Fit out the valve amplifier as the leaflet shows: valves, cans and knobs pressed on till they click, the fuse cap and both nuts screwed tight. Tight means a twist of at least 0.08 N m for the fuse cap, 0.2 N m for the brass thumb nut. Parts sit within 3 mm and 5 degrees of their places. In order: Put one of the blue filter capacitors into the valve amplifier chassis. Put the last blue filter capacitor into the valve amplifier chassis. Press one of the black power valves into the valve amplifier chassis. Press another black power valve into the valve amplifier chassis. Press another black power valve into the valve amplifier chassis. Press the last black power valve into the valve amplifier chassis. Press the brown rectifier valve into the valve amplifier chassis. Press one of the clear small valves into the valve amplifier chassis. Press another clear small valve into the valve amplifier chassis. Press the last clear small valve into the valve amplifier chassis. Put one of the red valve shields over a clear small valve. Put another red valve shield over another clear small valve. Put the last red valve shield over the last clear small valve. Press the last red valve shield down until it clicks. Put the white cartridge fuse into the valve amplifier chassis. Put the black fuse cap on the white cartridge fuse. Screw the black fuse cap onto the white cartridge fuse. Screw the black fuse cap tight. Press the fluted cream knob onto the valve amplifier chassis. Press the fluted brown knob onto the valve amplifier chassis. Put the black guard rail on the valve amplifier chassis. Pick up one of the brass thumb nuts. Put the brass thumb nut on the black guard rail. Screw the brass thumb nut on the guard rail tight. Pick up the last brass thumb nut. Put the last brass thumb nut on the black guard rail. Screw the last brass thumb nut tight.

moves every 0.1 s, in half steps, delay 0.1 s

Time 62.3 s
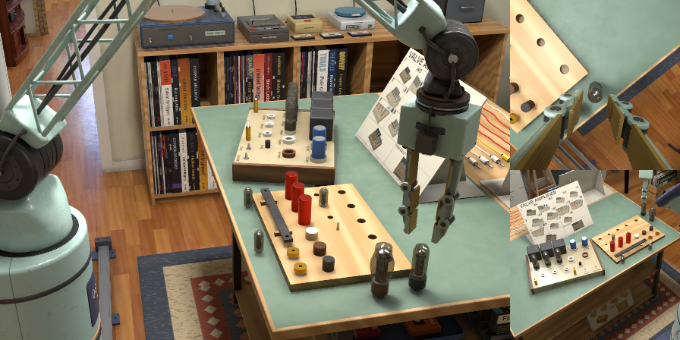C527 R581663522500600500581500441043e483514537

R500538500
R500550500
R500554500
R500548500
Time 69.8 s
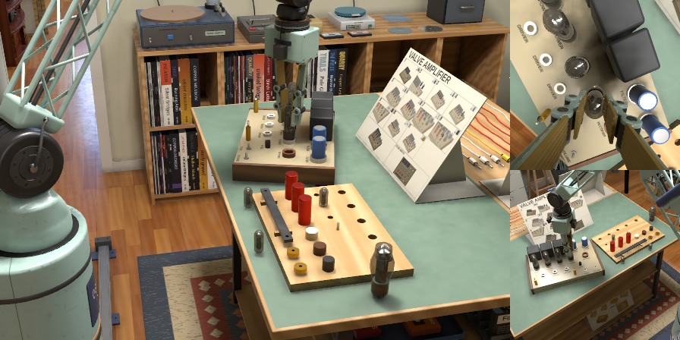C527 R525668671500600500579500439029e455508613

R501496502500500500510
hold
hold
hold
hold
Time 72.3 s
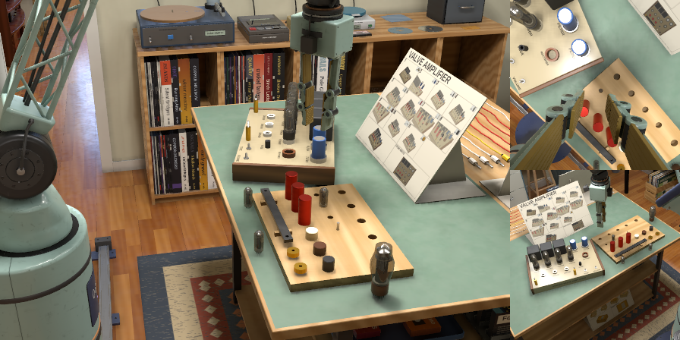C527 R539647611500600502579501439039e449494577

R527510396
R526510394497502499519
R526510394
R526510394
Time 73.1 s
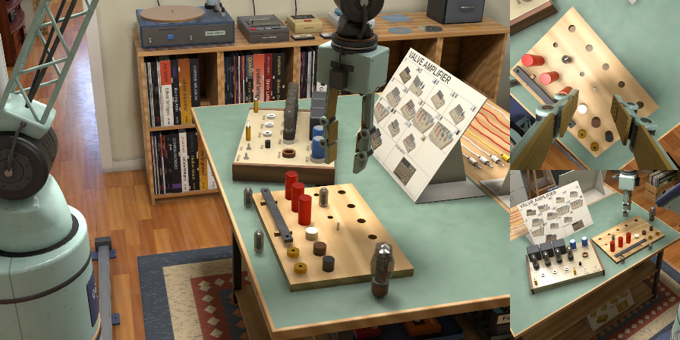C527 R550651565499600502578502438059e456496558

R526510394
R526510394
R526512394
R526512394
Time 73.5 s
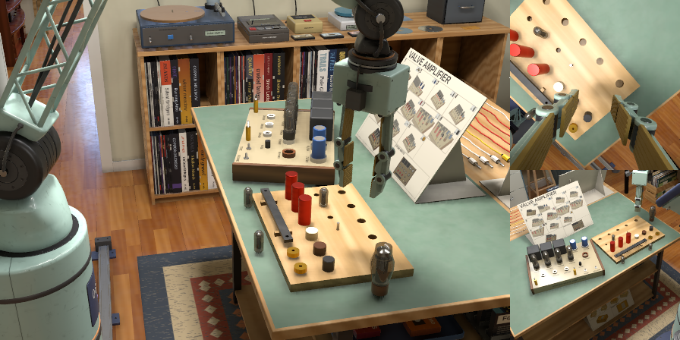C527 R556653543499600502578502438059e461499548

R526514394496502498500
R524516402
R523516415
R517516438494500499500
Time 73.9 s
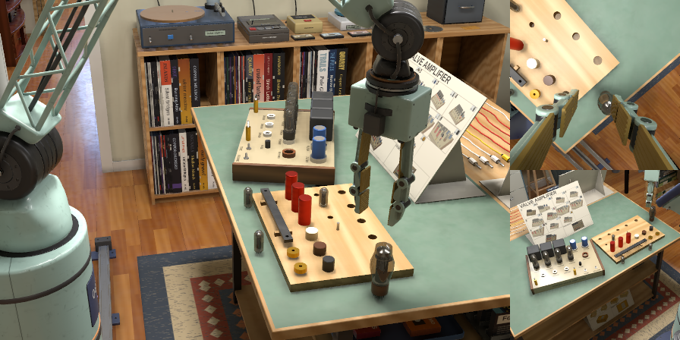C527 R560656522500600502578502437058e467502537

R511514462
R505512482
R503506493
hold
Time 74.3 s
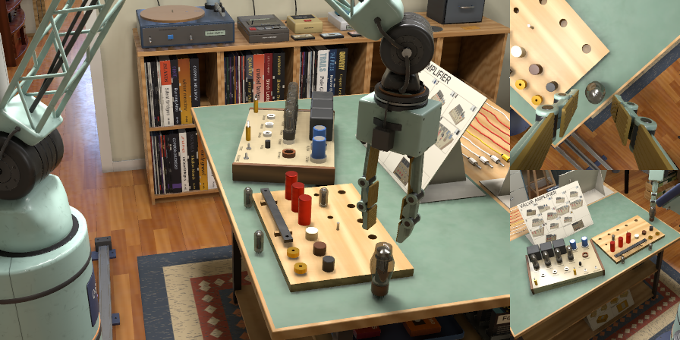C527 R562658517500600501578501437058e469504535

hold
hold
R498510501
R498524501
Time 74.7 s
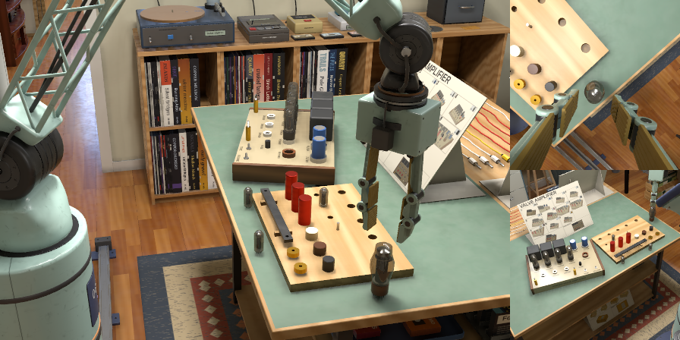C527 R562659517500600500578500437058e469504535

R498548501
R501566502
R500574500
R500568500
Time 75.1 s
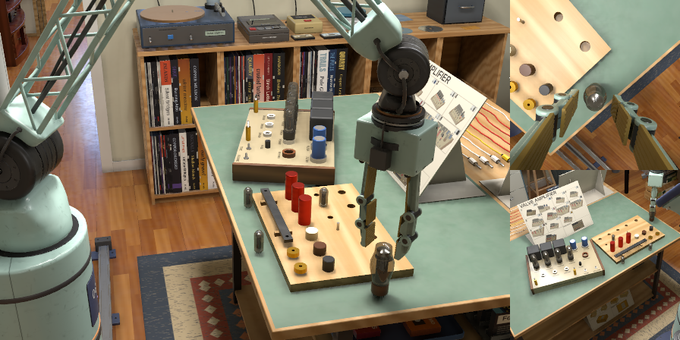C527 R562672517499600500578500437058e476509534

R500552500
R500538500
R497524499
R500516500499500498460
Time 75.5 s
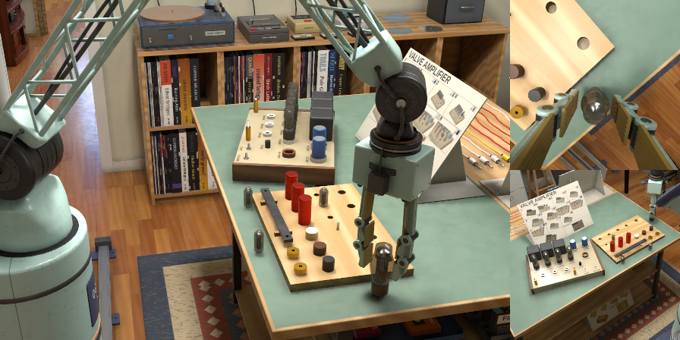C527 R562681517500600500578500437058e481512533

R500508500500500500460
R500504500500500500460
hold
R500500500500500500460
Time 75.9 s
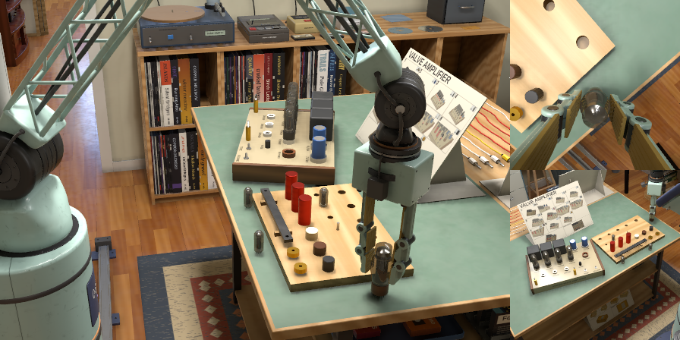C527 R562682517500600500578500437044e481513533

R500500500500500500490
R500498500500500500490
R500498500500500500490
hold
hold
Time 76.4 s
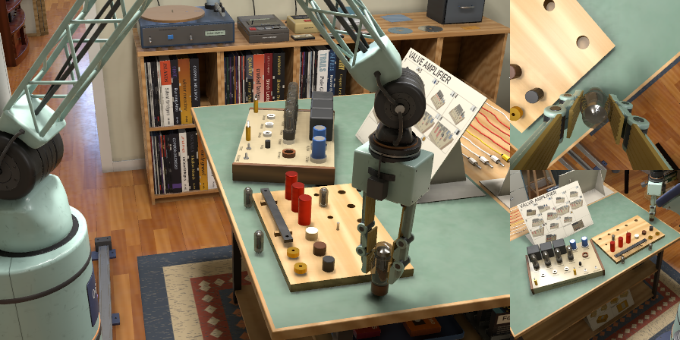C527 R562682517500600500578500437043e481513533

hold
R501490502
R499476503
R496454512
R492438524
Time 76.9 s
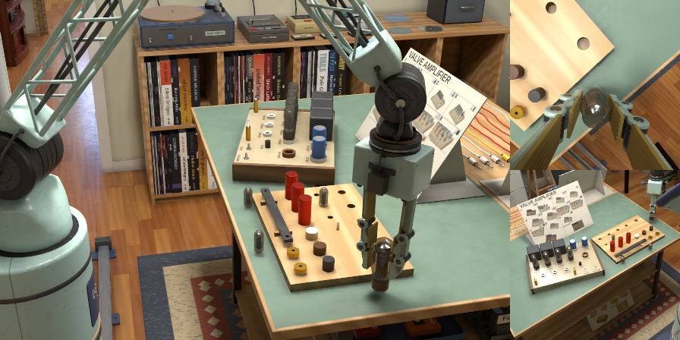C527 R561677518500600500578500437043e478510534

R486432548500500500500
R480438571
R475452589
R473466597
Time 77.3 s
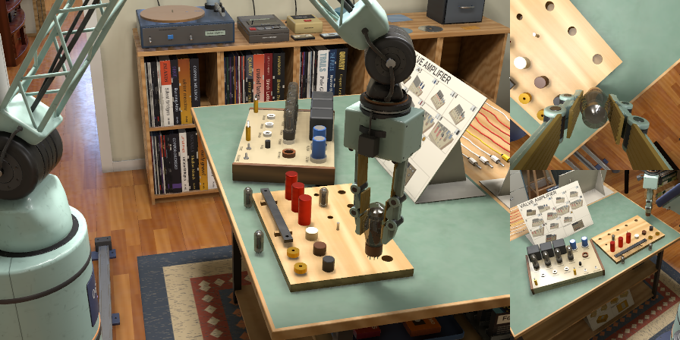C527 R557664532501600499578498437043e468502543

R471480601
R472486603
R470492604
R470498604504498502500
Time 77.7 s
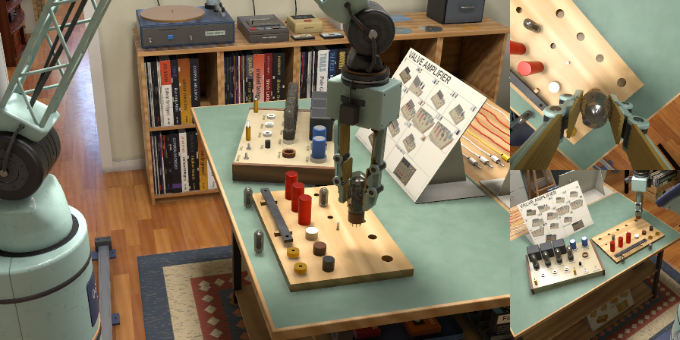C527 R552661551501600498578498437043e463499551

R470498604
R469498605
R470500606
R471500605
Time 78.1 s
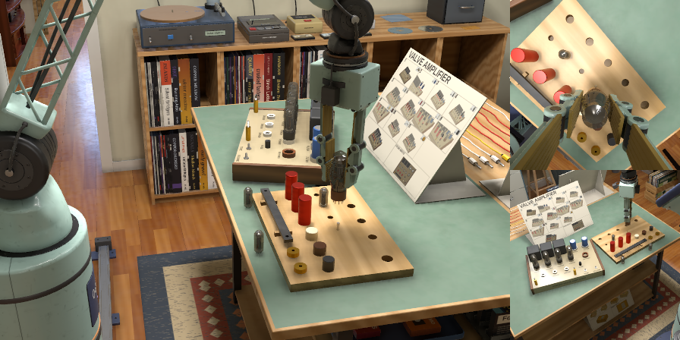C527 R546660573501600498578498438043e458497562

R470500604
R470498604
R471498605
R471498605
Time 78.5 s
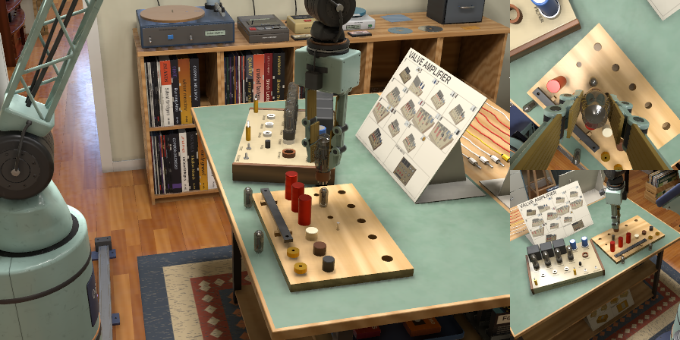C527 R539660599501600498578498438043e454496575

R471500605
R470500604504498502500
R469500605
R470500606
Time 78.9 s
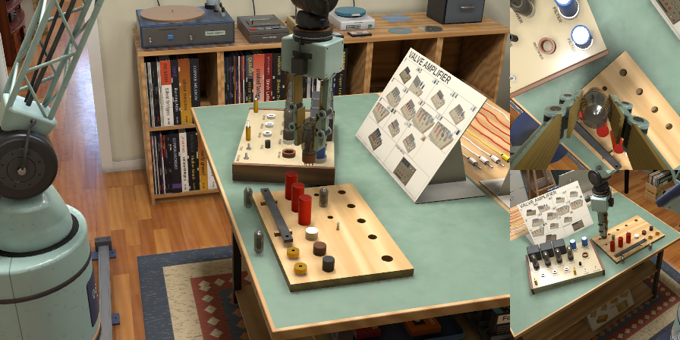C527 R532659621501600498579498439043e451497585

R471502605
R472504603
R474508591
R480510578
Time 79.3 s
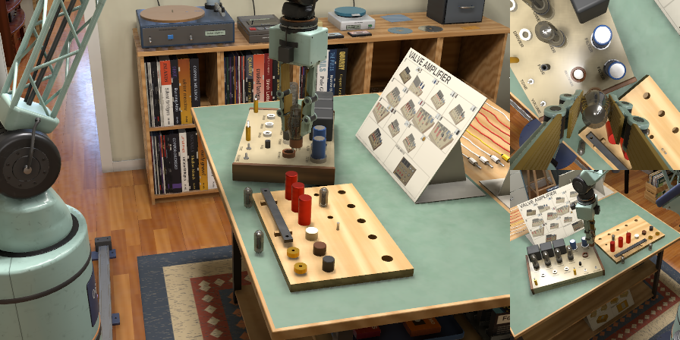C527 R527660640501600498579498439043e450498593

R487510552
R493512529
R498508511
hold
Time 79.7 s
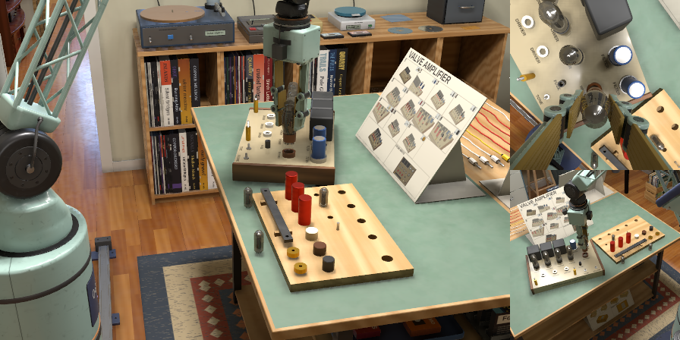C527 R524662650500600499579499439043e450500600

hold
R500510500
R500520500
R500524500
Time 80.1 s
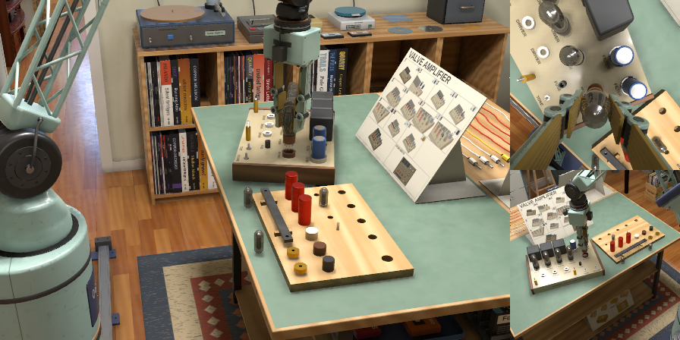C527 R524664650500600500579500439043e451501600

R500520500
R500518500
R500518500
R500516500
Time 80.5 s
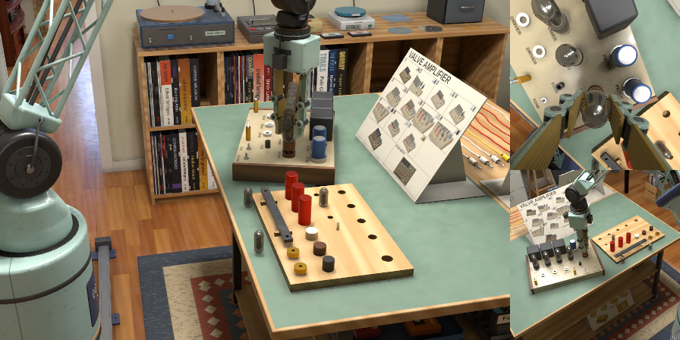C527 R524668650500600500579500439043e453502601

R500516500
R500516500
R500524500
hold
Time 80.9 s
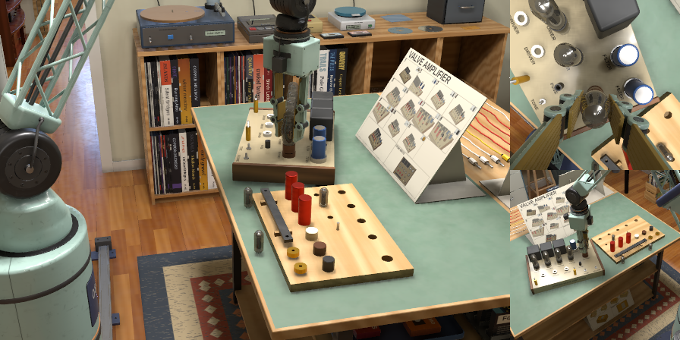C527 R524669650500600500579500439043e454503602

hold
R500510500
R500498500
R500496500
hold
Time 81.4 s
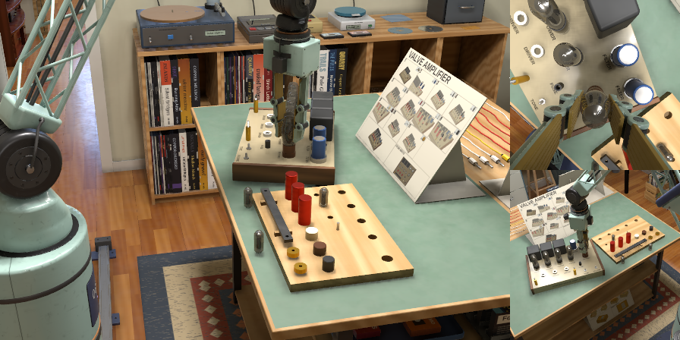C527 R524669650500600500579500439043e454503602

hold
R500496500500500500511
hold
hold
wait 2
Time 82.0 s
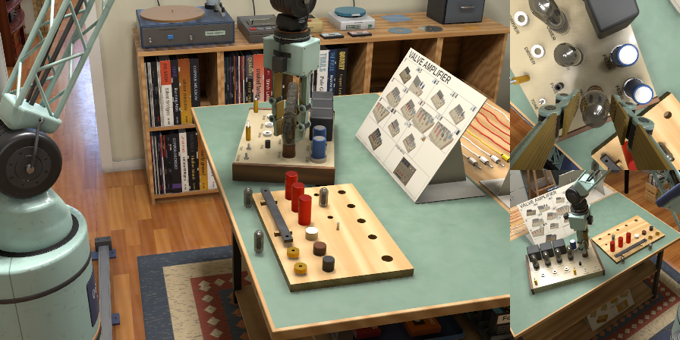C527 R524669650500600500579500439054e454503602

hold
R500494500
R500484500
R500462500
R500438500
